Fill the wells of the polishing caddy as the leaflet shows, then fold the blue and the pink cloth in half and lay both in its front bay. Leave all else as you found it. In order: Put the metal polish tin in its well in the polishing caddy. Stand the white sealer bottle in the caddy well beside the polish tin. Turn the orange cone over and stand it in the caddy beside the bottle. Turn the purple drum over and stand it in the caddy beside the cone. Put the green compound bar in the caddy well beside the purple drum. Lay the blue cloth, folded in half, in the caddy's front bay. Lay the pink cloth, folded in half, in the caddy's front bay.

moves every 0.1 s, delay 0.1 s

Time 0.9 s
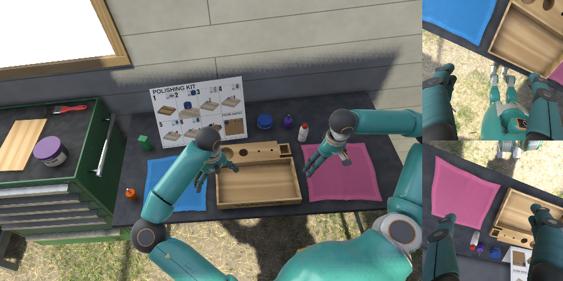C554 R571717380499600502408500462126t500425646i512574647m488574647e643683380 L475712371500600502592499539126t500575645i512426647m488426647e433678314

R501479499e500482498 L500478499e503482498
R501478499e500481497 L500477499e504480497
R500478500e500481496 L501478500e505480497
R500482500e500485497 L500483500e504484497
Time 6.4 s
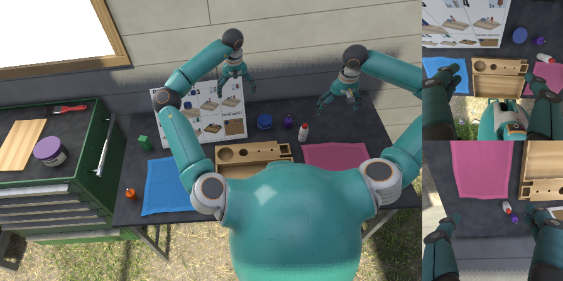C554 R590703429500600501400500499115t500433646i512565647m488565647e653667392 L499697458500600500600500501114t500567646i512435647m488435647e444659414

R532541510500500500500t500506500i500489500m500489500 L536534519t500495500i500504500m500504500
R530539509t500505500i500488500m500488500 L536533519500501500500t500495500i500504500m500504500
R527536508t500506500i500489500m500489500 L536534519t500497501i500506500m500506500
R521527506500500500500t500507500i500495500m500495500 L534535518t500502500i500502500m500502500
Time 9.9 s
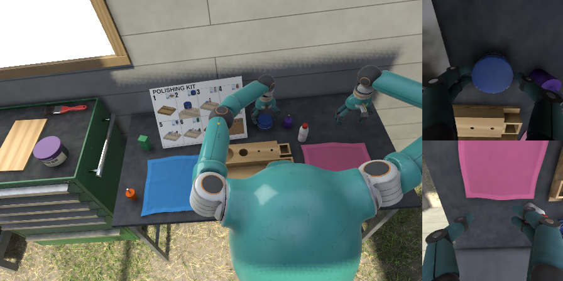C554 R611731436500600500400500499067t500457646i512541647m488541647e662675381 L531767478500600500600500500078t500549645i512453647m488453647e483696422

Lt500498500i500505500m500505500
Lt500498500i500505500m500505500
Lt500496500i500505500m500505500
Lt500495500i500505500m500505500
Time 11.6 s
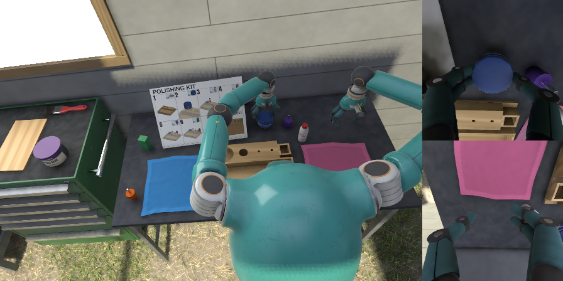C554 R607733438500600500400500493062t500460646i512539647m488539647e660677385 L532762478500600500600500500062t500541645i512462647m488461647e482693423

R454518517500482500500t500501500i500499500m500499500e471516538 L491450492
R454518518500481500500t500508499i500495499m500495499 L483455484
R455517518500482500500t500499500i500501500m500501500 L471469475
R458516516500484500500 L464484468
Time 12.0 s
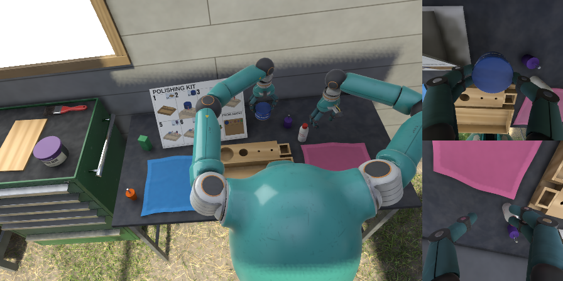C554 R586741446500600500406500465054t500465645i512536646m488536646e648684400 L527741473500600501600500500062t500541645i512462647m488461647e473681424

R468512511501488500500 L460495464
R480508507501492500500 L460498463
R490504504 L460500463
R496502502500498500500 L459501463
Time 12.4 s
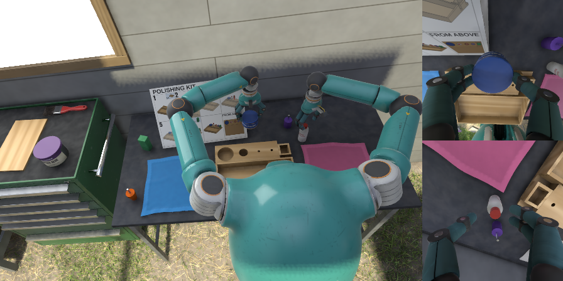C554 R573745451501600500413500450057t500463645i512537646m488537646e637689410 L510738458500600501600500500062t500541645i512462647m488461647e449678420

L459500463
L460500464
L461501465
L464504467
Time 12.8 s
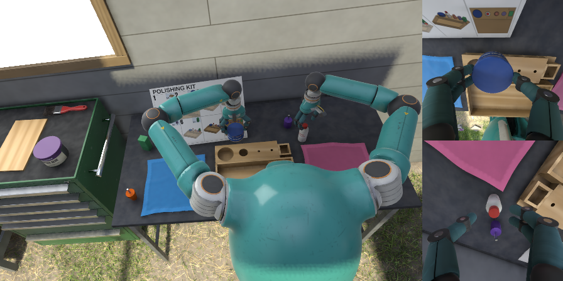C554 R573746451501600500414500449057t500462645i512537646m488537646e636690410 L493738442500600501600500500062t500541645i512462647m488461647e428676410

L473511475e474498478
L483519484e485502487
R500500500 L491524492
L497526497
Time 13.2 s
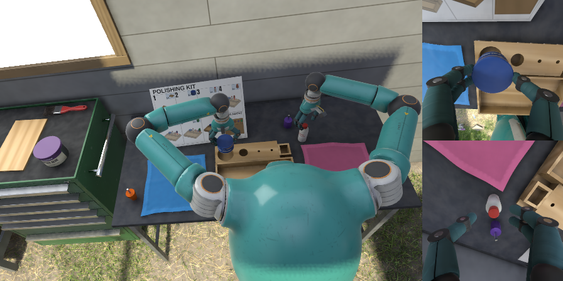C554 R573746451501600500414500449057t500462645i512537646m488537646e636690410 L483744432500600500600500500062t500541645i512462647m488461647e416676400

L499523500
L500518500
L501510500
L501504500
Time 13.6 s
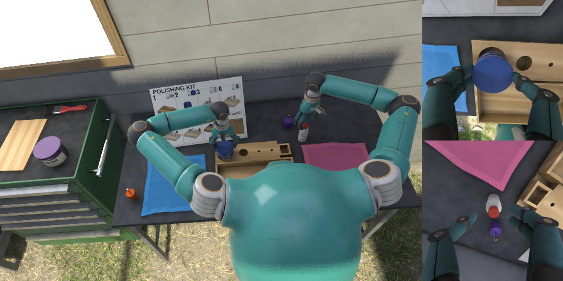C554 R573745451501600500414500449057t500462645i512537646m488537646e636690410 L482754432500600500600500500062t500541645i512462647m488461647e416681401

L500501500
hold
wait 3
L500500501
L499502502500499500500
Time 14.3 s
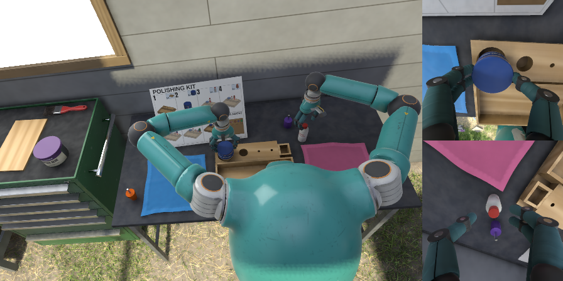C554 R573746451501600500414500449057t500462645i512537646m488537646e636690410 L482754432500600500600500500062t500541645i512462647m488461647e416681401

L498504502
L498505502500500499500
L499504502
L499504502
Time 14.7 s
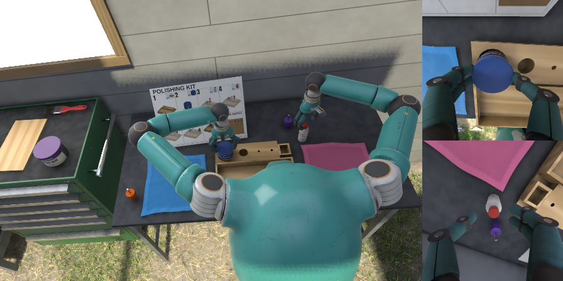C554 R573746451501600500414500449057t500462645i512537646m488537646e636690410 L481756433500600500600500501062t500541645i512462647m488461647e416682401

L500505501
L500505500
L500505500
L500505500501500500500
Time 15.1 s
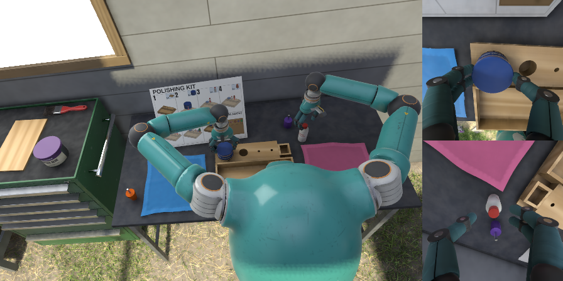C554 R573746451501600500414500449057t500462645i512537646m488537646e636690410 L481758433501600500600499501062t500541645i512462647m488461647e416684401

L500505500
L500505500
L500505500
L500505500
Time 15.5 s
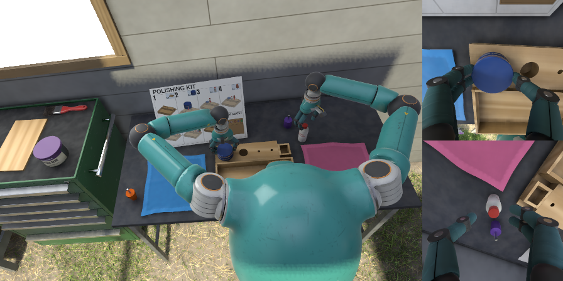C554 R573746451501600500414500449057t500462645i512537646m488537646e636690410 L481761433501600501600499501062t500541645i512462647m488461647e416685401

L500505500
L500505500
L500505500
L501505500
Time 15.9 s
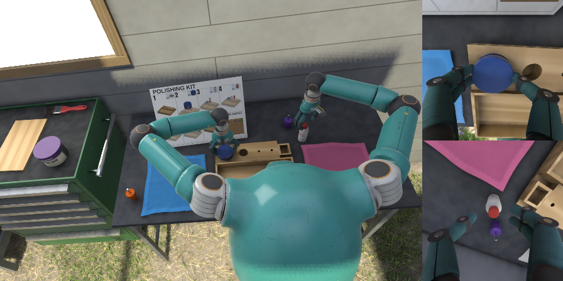C554 R573746451501600500414500449057t500462645i512537646m488537646e636690410 L481763433501600501600499501062t500541645i512462647m488461647e416686401

L501503500
L500501500
hold
hold
R498509501500500501500t500501500i500499500m500499500 Lt500492499i500507499m500507499
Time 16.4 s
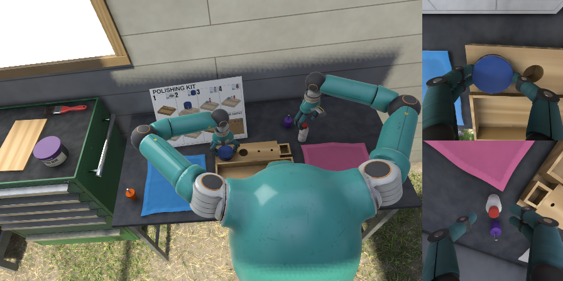C554 R573746451501600500414500449057t500462645i512537646m488537646e636690410 L481765433501600501600499501062t500541645i512462647m488461647e416687401

R497519502t500505500i500497500m500497500 Lt500499500i500500501m500500501
R498526501t500503500 Lt500501500i500498500m500498500
R499527501i500498500m500498500 Lt500502500i500497500m500497500
R500523500t500506499i500495500m500495500 Lt500503500i500496500m500496500
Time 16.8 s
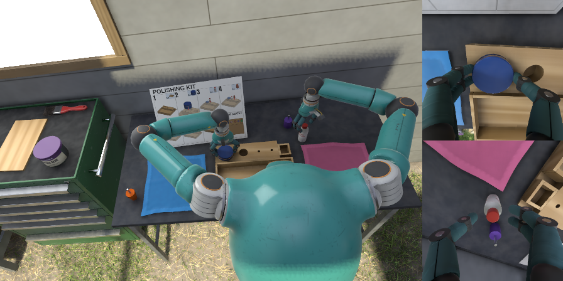C554 R572752451500600500414500449053t500465645i512535646m488535646e635694411 L481765433501600501600499501065t500542645i512461647m488460647e416687401

R500516500t500505500 Lt500501500i500499500m500499500
R500508500i500495500m500495500 L500498500t500508500i500491500m500492500
Rt500504500i500495500m500495500 L500493500t500509500i500490500m500491500
Rt500504500i500495500m500495500 L499483500m500491500
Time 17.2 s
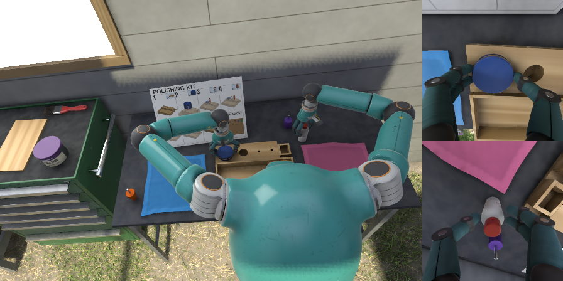C554 R572760451500600500414500449044t500470645i512531646m488531646e635698410 L481764433500600501600500501071t500545645i512458647m488457647e416687401

Rt500504500i500495500m500495500 L496474500t500494500i500504499m500504499
Rt500504500i500495500m500495500 L483468502t500492500i500504499m500504499
Rt500504500i500496500m500496500 L468465503499500500500t500493500i500504500m500504500
Rt500504500i500496500m500496500 L460464503t500497500i500504500m500504500
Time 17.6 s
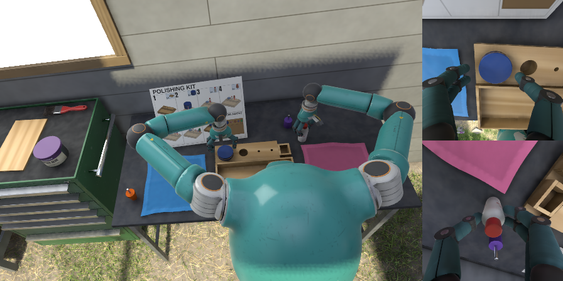C554 R572760451500600500414500449034t500474645i512525646m488525646e635698410 L478754433501600501600499501076t500547645i512454646m488454646e413681398

Rt500501500i500499500m500499500 L458464503t500499500e481475470
Rt500505498i500496499m500496499 L459466504
Rt500510497i500493498m500493498 L462469504t500499500i500501500m500501500
Rt500512496i500491497m500491497 L470477503t500495500i500504500m500504500
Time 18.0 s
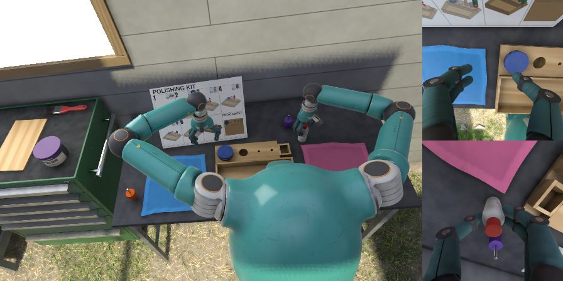C554 R572759452500600500414500449032t500475645i512524647m488524647e635697410 L460739435501600500600499501070t500544645i512457646m488457646e405671385

Ri500490498 L480483502t500499500i500501500m500501500
Rt500511497m500491498 L490492501
Ri500491498 L497497500i500499500
hold
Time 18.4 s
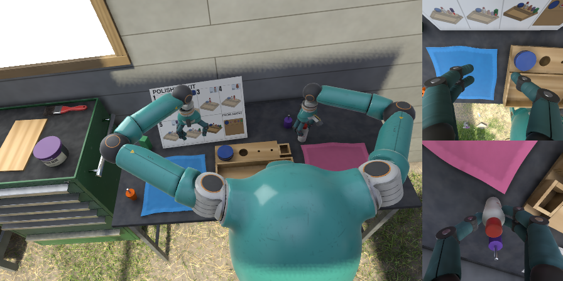C554 R572760451500600500414500449030t500476645i512523646m488523646e635697410 L451731435501600500600499501065t500542645i512459646m488459646e402668379

hold
R499489500 L491503494t500496500i500504500m500504500
R497477499 L480506488i500503500m500503500
R485472496501496500500e493484507 L468508481t500497500i500503500m500503500
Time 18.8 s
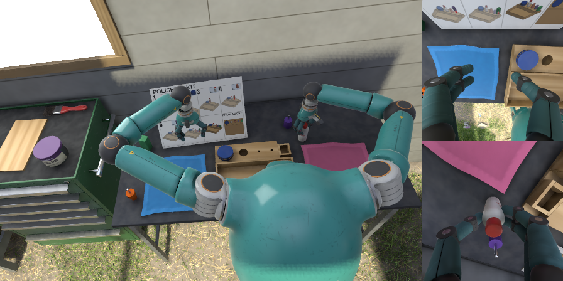C554 R572757451500600500414500449029t500476645i512523647m488523646e635697410 L448732434501600500600499501064t500541645i512460646m488460646e401668378

R470476492500491500500 L460510476t500496500i500503500m500503500
R458484489500487500500 L456511474t500492499i500507499m500507499
R451491488500485500500 L455511474t500499500i500501500m500501500
R449495488500483500500 L455512473t500502500
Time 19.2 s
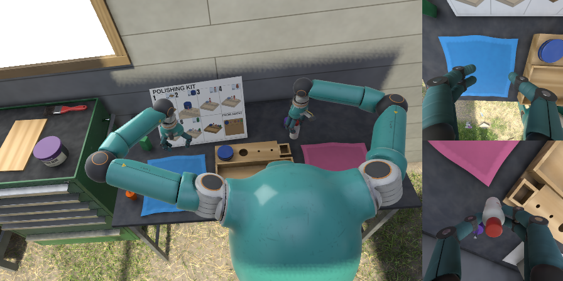C554 R558748447500600500422500437029t500476645i512523647m488523646e629692415 L431736424501600500600499501053t500535645i512465646m488465646e396665362

R449494488500483500500 L456511473500500501500
R449494487500484500500 L456511473
R449495486500484500500 L455511474
R449495487500484500500 L455511474
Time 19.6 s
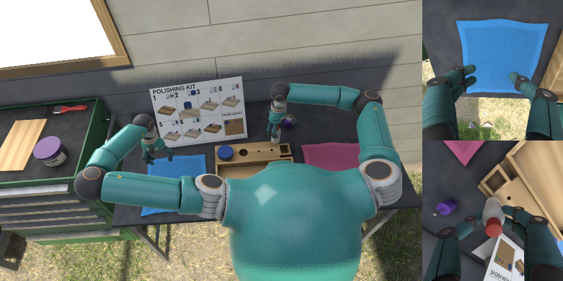C554 R536746442500600500440500420029t500476645i512523647m488523646e611692421 L412741412500600500600500501058t500538645i512463646m488463646e396659345

R449494487500484501500e454493507 L455511474e504493475
R449494487500484501500 L456512474e503496479
R450495487500484500500 L456511474
R457497489501486500500 L457511475
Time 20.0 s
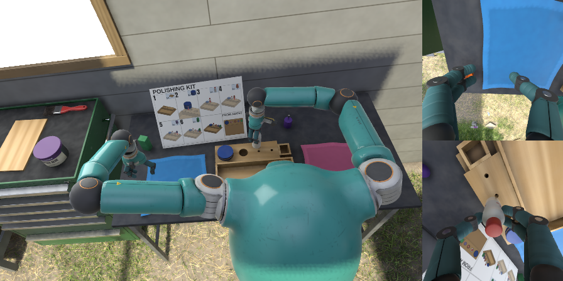C554 R514744436500600500461500408029t500476645i512523647m488523646e591690424 L393746400500600500600500501058t500539645i512463646m488463646e397656334

R466502491500489500500 L461510477
R480508496500493501500 L471507483
R493513499 L482504489
R500511500 L491502494
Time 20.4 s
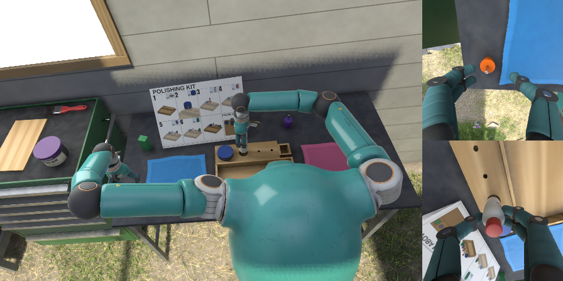C554 R502745432500600500474500403029t500476645i512523647m488523646e577690423 L379749392500600500600500501058t500539645i512463646m488463646e398654330

L496501498
R500501500
R500500500
L500500500
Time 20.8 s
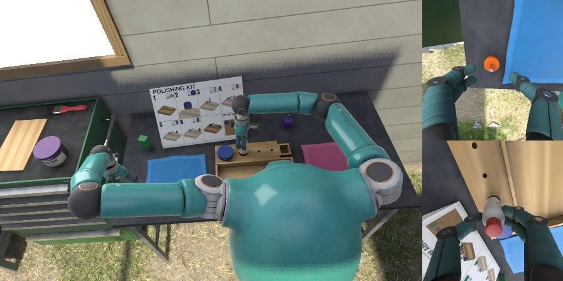C554 R502748432500600500474500403029t500476645i512523647m488523646e577692423 L376750390499600500600501500058t500539645i512463646m488463646e399654330

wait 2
R500501500
R499503499499500499500
R499504499
R499505500499500499500
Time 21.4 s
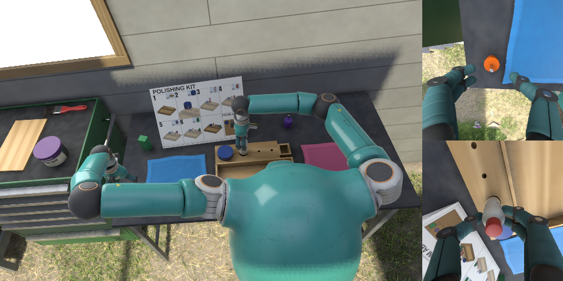C554 R502748432500600500474500403029t500476645i512523647m488523646e576692422 L376750390499600500600501500058t500539645i512463646m488463646e399654330

R500505500
R500505500
R500505500
R500505500
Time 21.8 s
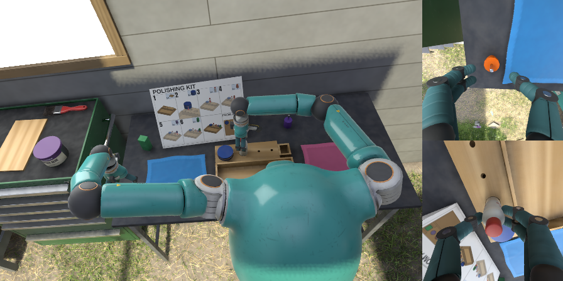C554 R502751432501600499474499403029t500476645i512523647m488523646e576693422 L376750390499600500600501500058t500539645i512463646m488463646e399654330

R500505500
R501505500
R501505500
R500505500
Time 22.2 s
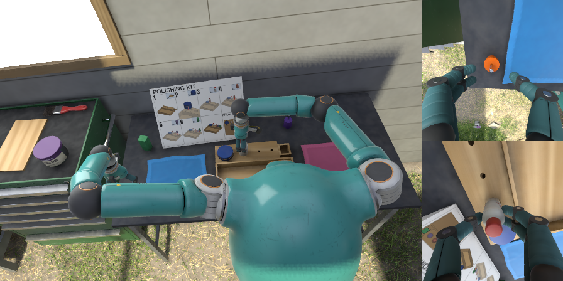C554 R502753432501600499474499403029t500476645i512523647m488523646e576695422 L376750390499600500600501500058t500539645i512463646m488463646e399654330

R500505500
R500505499
R500505499
R499505500
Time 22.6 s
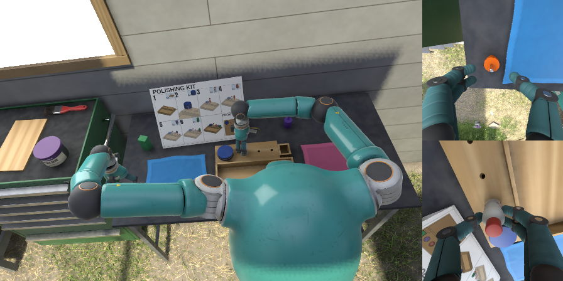C554 R502755432501600499474499403029t500476645i512523647m488523646e576696422 L376750390499600500600501500058t500539645i512463646m488463646e399654330

R500504500
R500502500
hold
hold
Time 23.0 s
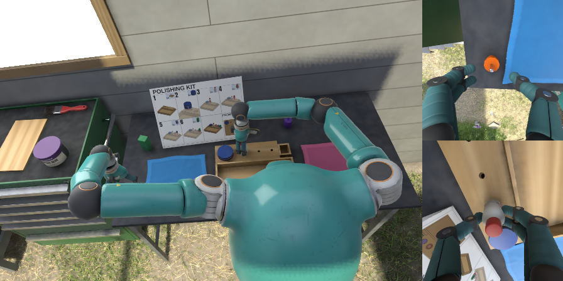C554 R502757432501600499474499403029t500476645i512523647m488523646e576697422 L376750390499600500600501500058t500539645i512463646m488463646e399654330

Rt500508498i500493498m500494499 L499511499500500499500t500496500i500504500m500504500
Rt500503499i500498499m500498499 L498523499t500497500i500502500m500502500
Rt500499500i500501500m500501500 L498530500t500494500i500505500m500505500
Rt500498500i500502500m500502500 L499531500i500505500m500505500
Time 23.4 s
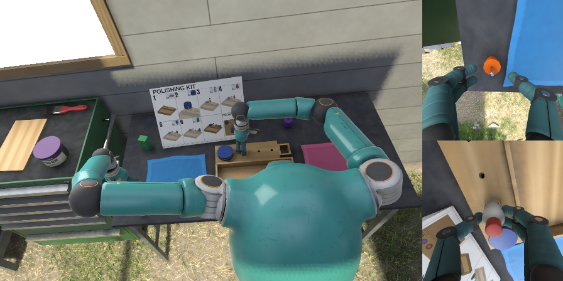C554 R502757432501600499474499403031t500476645i512524647m488523647e576697422 L376756390500600500600500500054t500536645i512465646m488465646e398655332

Rt500497500i500503500m500503500 L500526499i500503500m500503500
Rt500499500i500501500m500501500 L500518500501500500500t500497500i500503500m500503500
R500497500t500495500i500505500m500505500 L500509500t500495500i500505500m500505500
R500493500t500491500i500509500m500509500 L500503500
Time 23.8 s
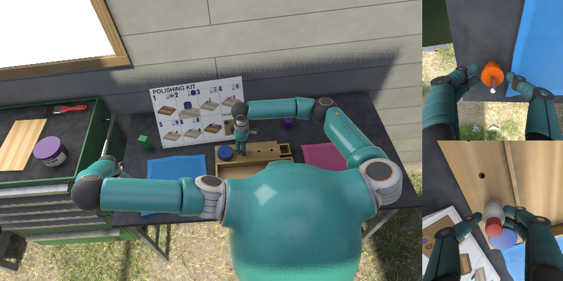C554 R502757432501600499474499403036t500473645i512526647m488526647e576697422 L376766390500600500600500500046t500532645i512469647m488469646e396658337

R500485500m500509500 Lt500495500i500505500m500505500
R500478500 Lt500495500i500505500m500505500
R500469501 Lt500495500i500505500m500505500
R500464501 Lt500495500i500505500m500505500
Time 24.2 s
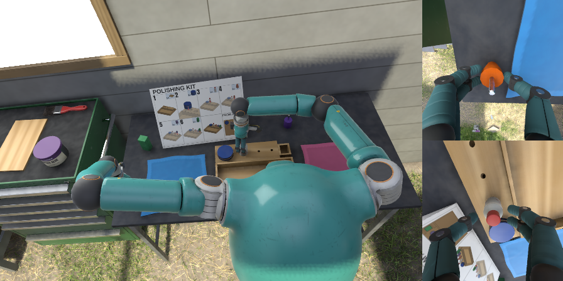C554 R502749432501600499474499403052t500465645i512534647m488534647e576694422 L376766390500600500600500500034t500526645i512475647m488475646e396659338

R500469501 Lt500501500i500505500m500499500
R500479500 Lt500498499i500501499m500501499
R500489500 Lt500494498i500503499m500504499
Lt500491498i500504499m500506499
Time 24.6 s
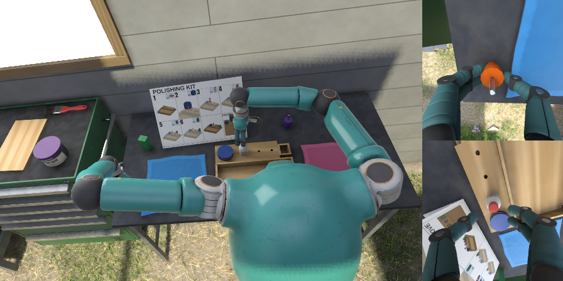C554 R502738432501600499474499403053t500465645i512535647m488535647e575687423 L376766390500600500600500500032t500526645i512477647m488476646e396659338

Lt500493498i500504499m500504499
Li500505499m500505499
hold
hold
R503499500500500503500i500499500m500499500 L500488500m500506499
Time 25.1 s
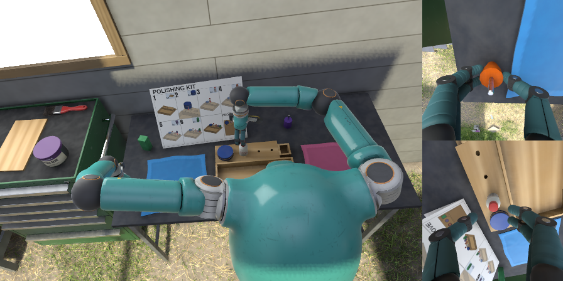C554 R502737432501600499474499403053t500465645i512535647m488535647e575687423 L376766390500600500600500500030t500524645i512476647m488476647e396659338

R507498501500499507500 L503476501500500499500
R512496502500498510500e531503504 L515471505500500495500
R514495501500498512500 L530473510500500491500
R515495502500498513500 L540478514500500488500e500501495
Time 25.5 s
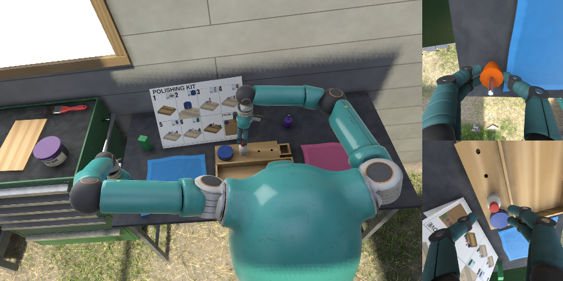C554 R504736433492600499476497403053t500465645i512534647m488534647e583688424 L378759391503600500600497500030t500524645i512477647m488476647e397656334

R516495502500498514500 L546484515499500486500e498505500
R516495502501498514500 L548487516499500485500t500492498i500506498m500506498
R516496502501498514500 L549488516500500484500m500507498
R516494503501498515500 L549487516500500484500
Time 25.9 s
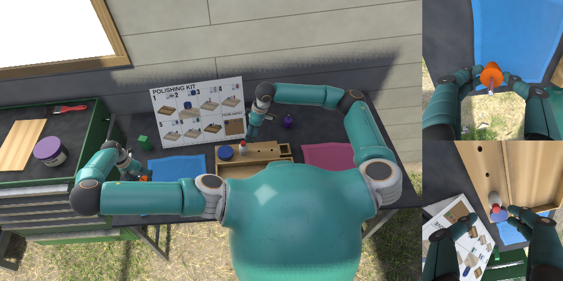C554 R510734433472596499479493402052t500464645i512534647m488534647e600693423 L398751397522597500597478501030t500524645i512477647m488476647e397657334

R516495502500498515500 L549488515500500485500t500491498i500507498m500507498
R516495502501497514500 L548488516500500485500
R516495502501497514500 L548488516500500485500
R516495502501498515500 L548488516500500485500
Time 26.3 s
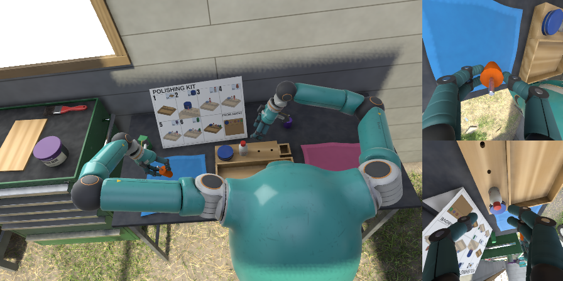C554 R517731435452588499485491402052t500464645i512534647m488534647e616699419 L419745404544590500590456500030t500524645i512477646m488476646e396659338

R516495503501499515500 L548488516500500484500
R516495502502498515500 L548488516500500484500
R516495502502498514500 L548488516500500485500
R516496502502498514500 L549489516500500485500
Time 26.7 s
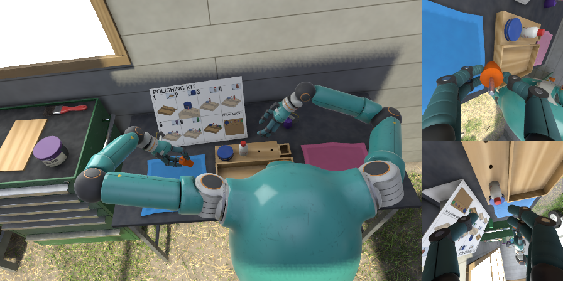C554 R523729436436577499489490401052t500464645i512534647m488534647e630707411 L438741411561579500579439500030t500524645i512477646m488476646e395661345

R515496502501498515500 L549489516500500485500
R515496502501499515500 L548489516500500485500
R515495503502499515500 L548488516500500485500
R515496502502499514500 L548488515500500485500e503510528
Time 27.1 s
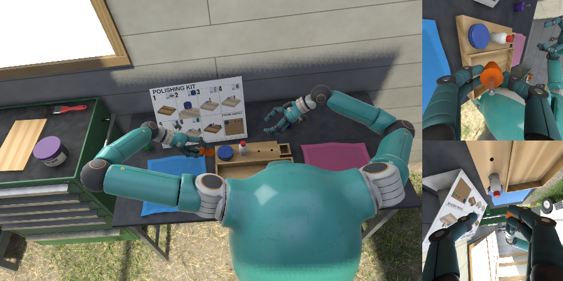C554 R530726437419559499494490401052t500464645i512534647m488534647e639714401 L462735419578562500562422500030t500524645i512477646m488476646e395666355

R515496502502499514500 L549489515500499484500e505510529
R515496502502499515500 L549488516500499484500e507513531
R514497502502499515500 L549490516500500485500e509518534
R514493502503499515500 L548487517501500485500
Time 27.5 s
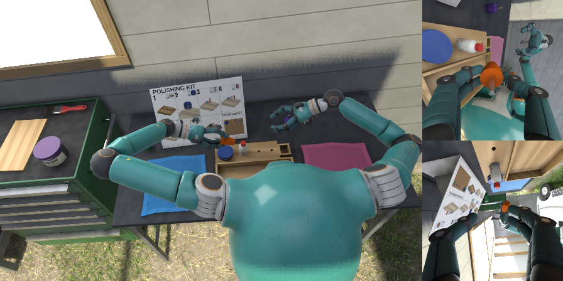C554 R536724438409540499498492400052t500464645i512534647m488534647e645723392 L484730426590543500543410501030t500524645i512477646m488476646e397671369

R514496502502499514500 L548489516500499485500
R514497502503500514500 L549489516500499485500
R514496502503500514500 L549489515500500485500
R513497502502500513500 L547490515500500486500e520530530
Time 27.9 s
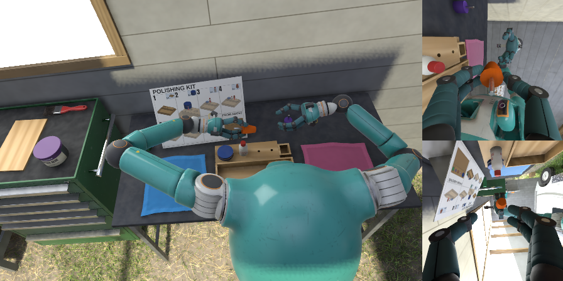C554 R542721439402520500500496400052t500464645i512534647m488534647e645733383 L505724433598522500522402500030t500524645i512477646m488476646e402681383

R511497502502500511500 L542490514500499487500e521528527
R508497501501500509500 L532492511500499490500
R505499501500500506500 L520497506500500493500
R502498500501500503500 L510496503
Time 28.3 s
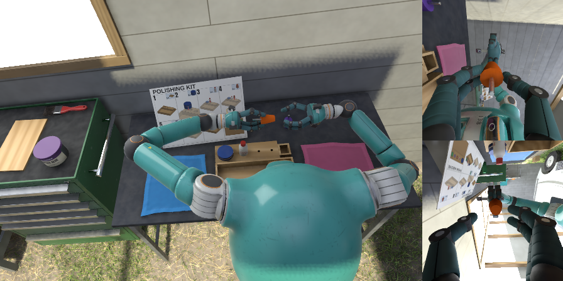C554 R547720440400503500500499400052t500464645i512534647m488534647e642740377 L523720439600504500504400500030t500524645i512477646m488476646e410693394

R501500500 L504499501500499498500
hold
R500500500
L500500500
